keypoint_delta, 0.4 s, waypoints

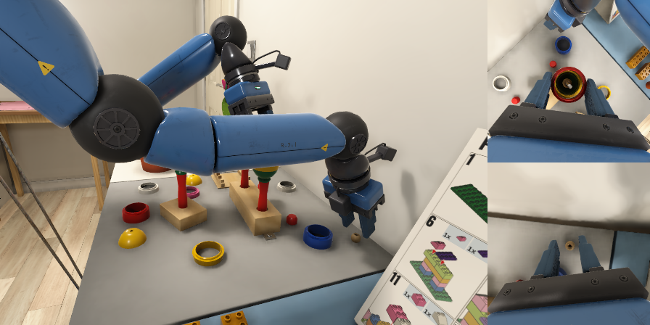R 244 297 475, 38 89 27, 58 0 -82, 35. L 51 149 526, 38 89 -27, -58 0 -82, 57. Base. Camera 339, 1 34 94, 100 -4 0

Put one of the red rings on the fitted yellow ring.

R500500500 L500516500506500508494500492
